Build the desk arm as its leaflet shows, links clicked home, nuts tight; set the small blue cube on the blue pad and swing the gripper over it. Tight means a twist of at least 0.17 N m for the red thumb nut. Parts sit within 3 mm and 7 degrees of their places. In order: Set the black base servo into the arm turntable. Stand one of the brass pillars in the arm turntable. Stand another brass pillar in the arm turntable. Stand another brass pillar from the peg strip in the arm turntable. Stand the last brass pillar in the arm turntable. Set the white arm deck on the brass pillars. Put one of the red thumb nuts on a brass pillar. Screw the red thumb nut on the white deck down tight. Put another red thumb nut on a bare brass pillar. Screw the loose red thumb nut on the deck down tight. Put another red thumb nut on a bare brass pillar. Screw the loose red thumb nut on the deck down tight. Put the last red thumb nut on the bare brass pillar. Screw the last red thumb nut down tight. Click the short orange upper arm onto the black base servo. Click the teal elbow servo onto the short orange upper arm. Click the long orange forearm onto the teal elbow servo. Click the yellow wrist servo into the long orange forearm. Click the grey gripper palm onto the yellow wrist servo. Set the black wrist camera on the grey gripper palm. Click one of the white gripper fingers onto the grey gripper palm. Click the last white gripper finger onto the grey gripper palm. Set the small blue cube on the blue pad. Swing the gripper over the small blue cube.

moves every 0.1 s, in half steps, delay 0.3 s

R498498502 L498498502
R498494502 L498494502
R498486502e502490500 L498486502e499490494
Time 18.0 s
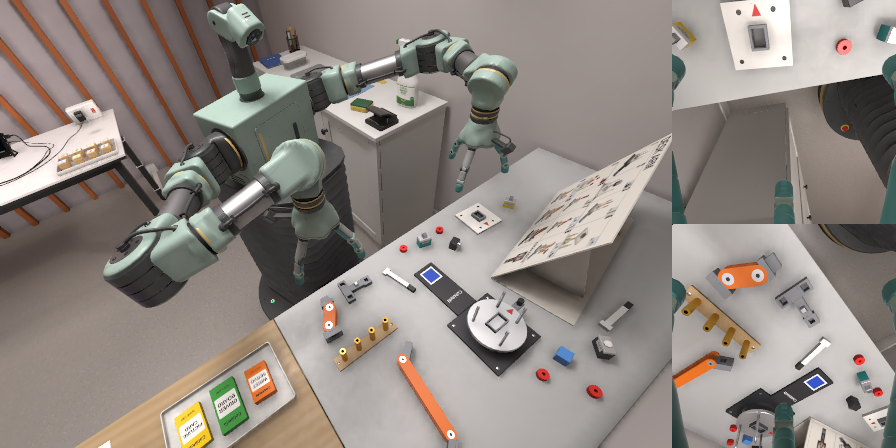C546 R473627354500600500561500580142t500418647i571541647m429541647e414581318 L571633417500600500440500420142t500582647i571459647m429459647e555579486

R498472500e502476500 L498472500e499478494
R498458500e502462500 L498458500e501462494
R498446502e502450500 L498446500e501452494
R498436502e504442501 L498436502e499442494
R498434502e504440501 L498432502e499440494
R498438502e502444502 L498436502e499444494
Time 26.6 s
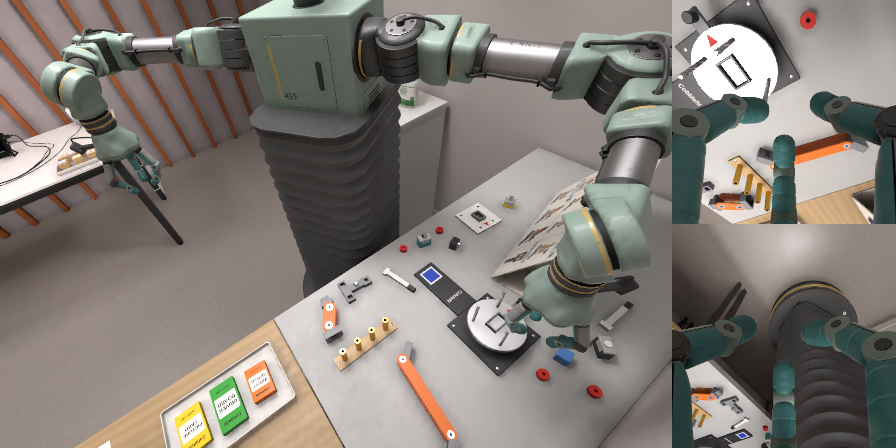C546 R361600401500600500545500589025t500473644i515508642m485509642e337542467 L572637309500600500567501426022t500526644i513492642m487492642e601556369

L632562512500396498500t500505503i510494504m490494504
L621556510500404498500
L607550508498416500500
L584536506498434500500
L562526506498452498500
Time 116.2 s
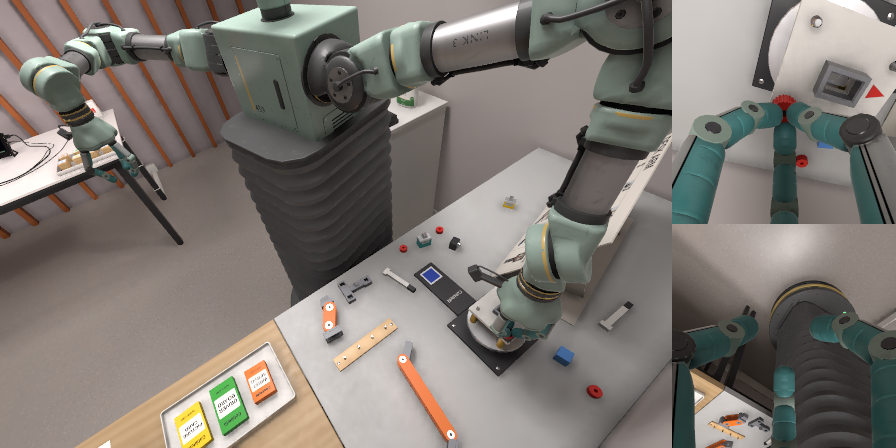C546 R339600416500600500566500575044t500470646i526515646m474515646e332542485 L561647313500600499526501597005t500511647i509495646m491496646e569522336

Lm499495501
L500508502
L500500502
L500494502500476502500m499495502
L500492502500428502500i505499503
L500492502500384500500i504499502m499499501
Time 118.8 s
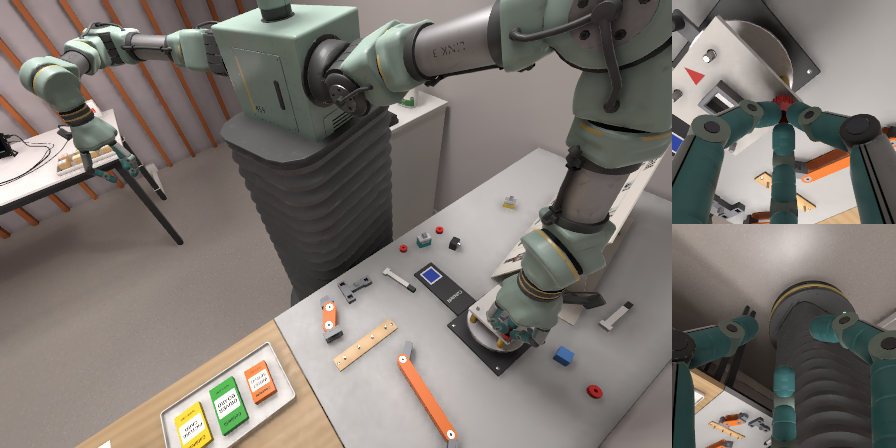C546 R339600415500600500566500575044t500470646i526515646m474515646e332542485 L561646313500600500556500417006t500511647i510495647m491494647e555518325

L500496502500352500500
L500498502500352500500
L500500502500350500500
L500506502500378502500
L500512502500426502500
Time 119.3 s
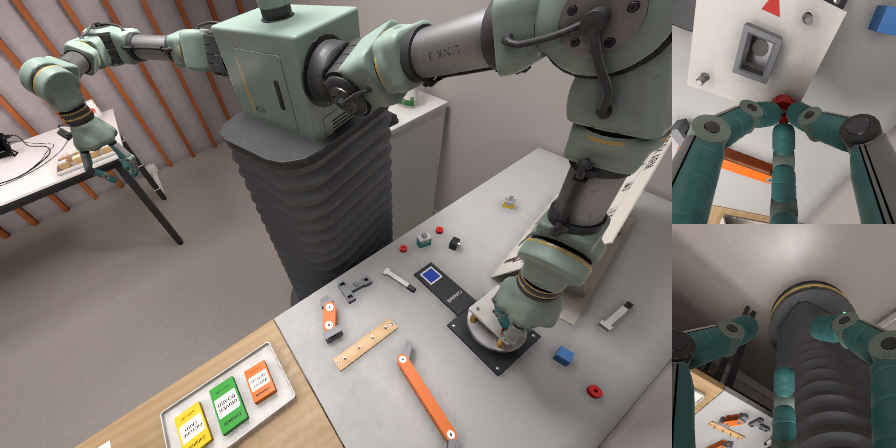C546 R339600415500600500566500575044t500470646i526515646m474515646e332542485 L561646313500600500599500514006t500511647i510495647m491494647e553518323

L501514504500496500500
L501512504500568500500i499499500
L503510506500618500500
L503510504500644500500
L503510504500652500500i500499501
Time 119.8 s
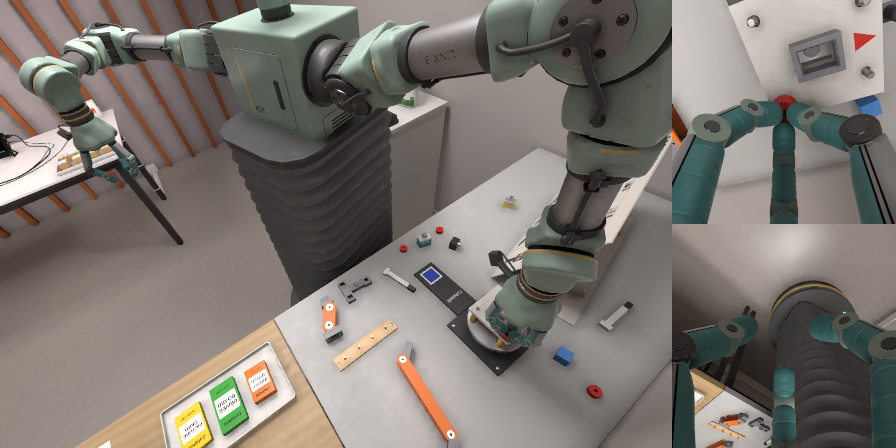C546 R339600415500600500566500575044t500470646i526515646m474515646e332542485 L561647313500600500574500567005t500511647i510496646m491495646e552519322

L503510504500654500500m499498501
L503510504500654500500
L504510501500654500500m499497501
L504510501500654500500
L504510501500654500500
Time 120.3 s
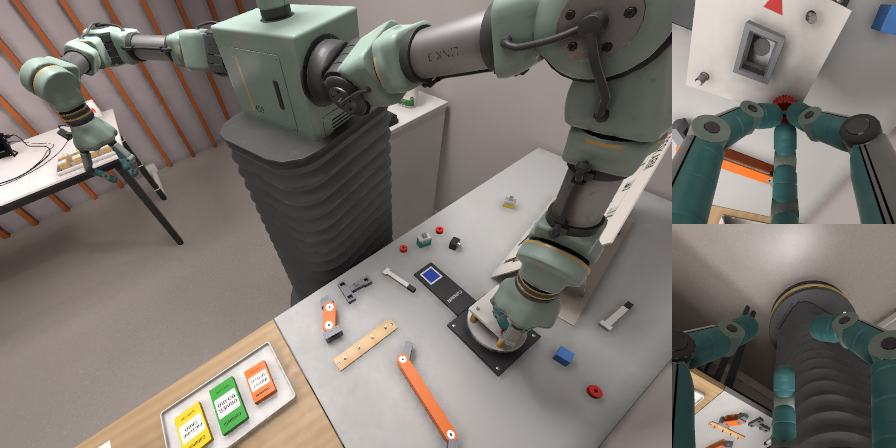C546 R339600416500600500566500575044t500470646i526515646m474515646e332542485 L561647314500600500596500471005t500511647i509495646m491496646e555519324

L502510502500654500500i501499502
L502510502500654500500m500497502
L502510500500654500500i502500502
L502512500498654500500
L502512500498654502500
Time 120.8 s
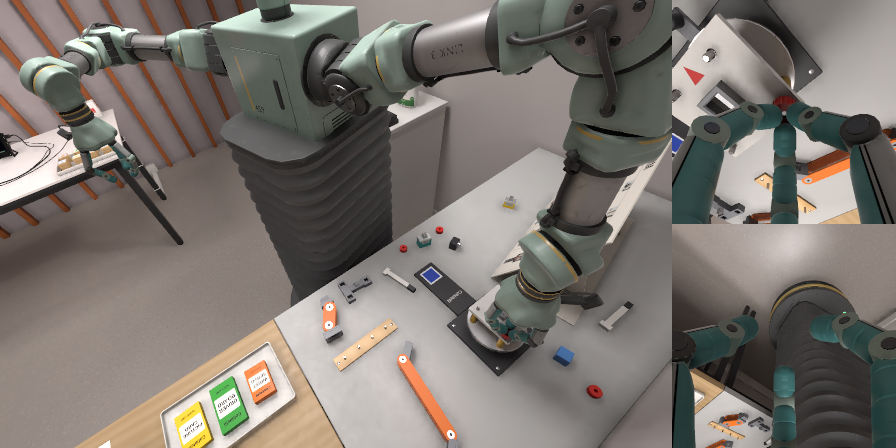C546 R339600416500600500566500575044t500470646i526515646m474515646e332542485 L561647314500600500515500401005t500511647i508494646m490495646e556520326

L502512502500654502500
L502512500500654502500i503500501e532516521
L502512500500654500500e532518521
L502512500500654502500e532518523
L502512500500654502500i503501502e528516520
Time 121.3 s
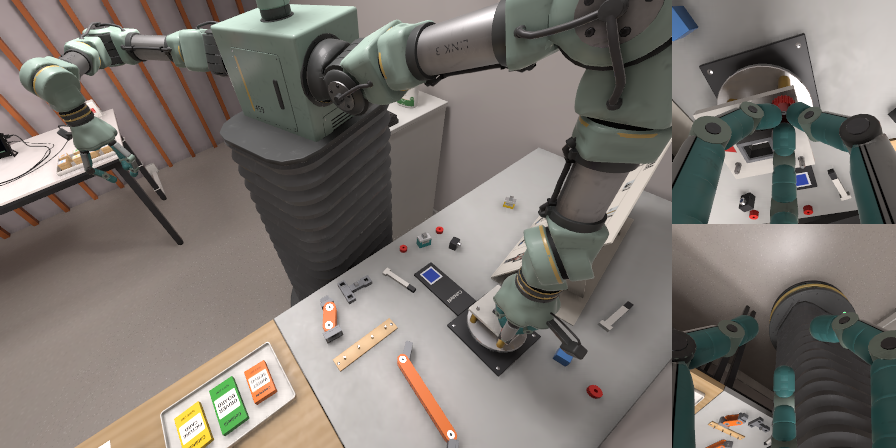C546 R339600416500600500566500575044t500470646i526515646m474515646e332542485 L561647314500600500418500443005t500511647i508494647m491495647e560520329

L500512500500654502500e523520514
L500512500498654502500m499496502
L500512500500654502500
L500512500500654502500
L500512502500656500500
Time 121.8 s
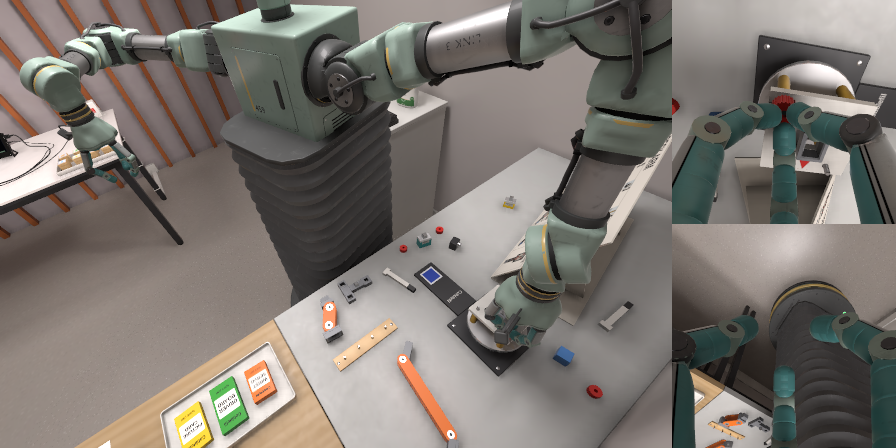C546 R339600416500600500566500575044t500470646i526515646m474515646e332542485 L561647314500600500413500549005t500511647i508494647m491495647e566521334

L500512502500656500500i504500502
L498512502500628500500
L500512502502580502500
hold
Li505500502m499495502
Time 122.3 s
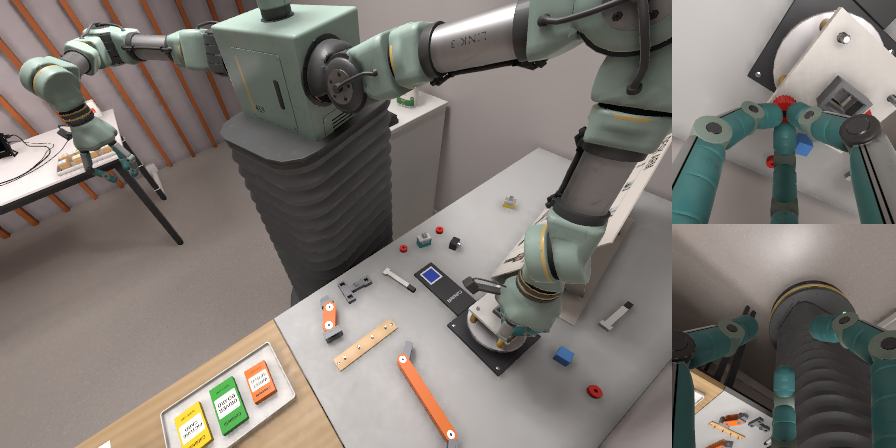C546 R339600416500600500566500575044t500470646i526515646m474515646e332542485 L561647313501600499507501600005t500511647i509495647m491496647e568522336

hold
hold
L501504504m498494502
L499498504500494500500
L501494504500452500500
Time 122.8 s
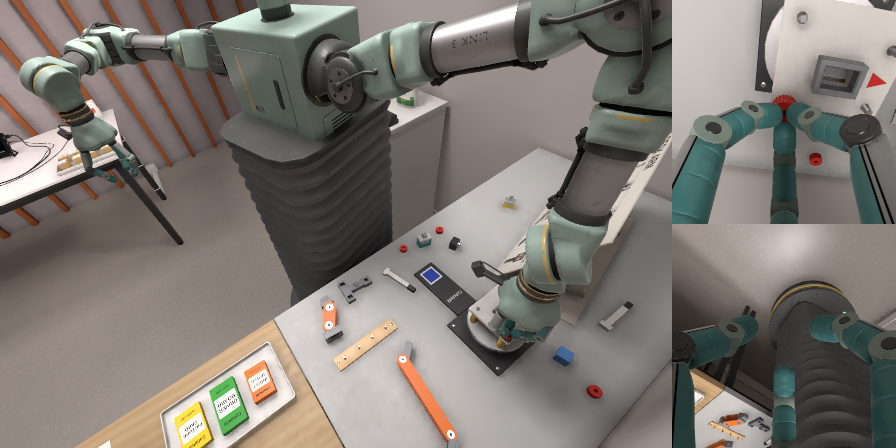C546 R339600416500600500566500575044t500470646i526515646m474515646e332542485 L561647313500600500529500596005t500511647i509495647m491496647e568522336

L500494502500406500500m498495501
L500494502500370500500i503499501
L500496502500356500500i499499499m500502499
L500496502500352500500i497499499m501505499
L500496502500350500500i497500499
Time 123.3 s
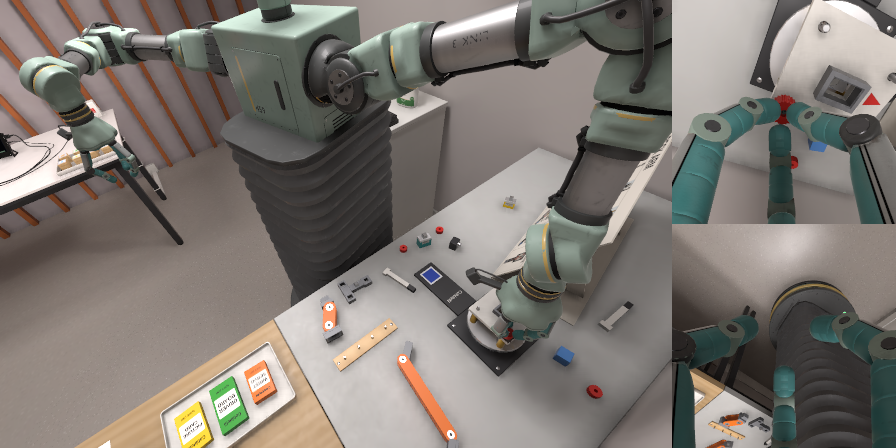C546 R339600415500600500566500575044t500470646i526515646m474515646e332542485 L561647314500600500485500599010t500511647i513495648m490490648e567521335

L500496502500350500500i498500499
L500498502500350500500
L500498502500350500500
L500498502500350500500
L500498502500350500500
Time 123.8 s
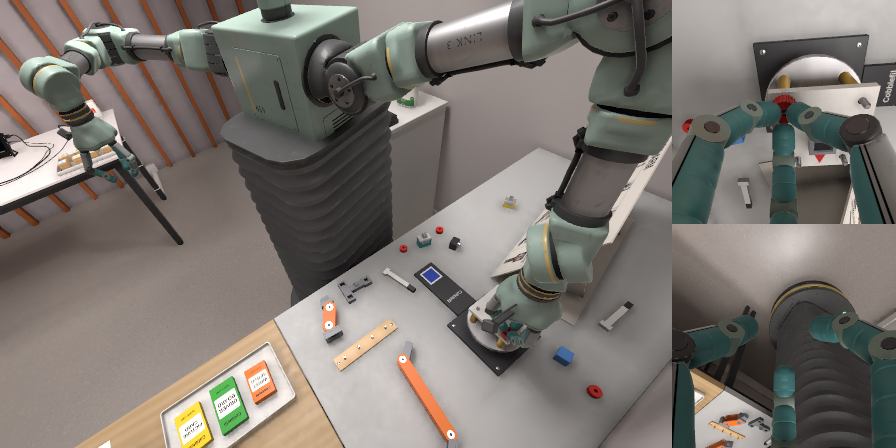C546 R339600415500600500566500575044t500470646i526515646m474515646e332542485 L561647314500600500405500530006t500511647i510495647m491494647e563520332

L500498502500350500500
L502498502500350500500
L502496502500352500500
L502496502500352498500
L500496502500352500500
